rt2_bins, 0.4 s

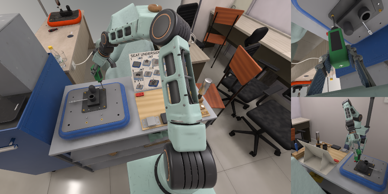R 683 290 259, 29 50 -81, -87 50 0, 41. Base. Camera -8 117 773, 61 -14 -78, -23 -97 0

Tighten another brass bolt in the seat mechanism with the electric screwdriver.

0 129 128 127 128 128 128 196 128 128 128
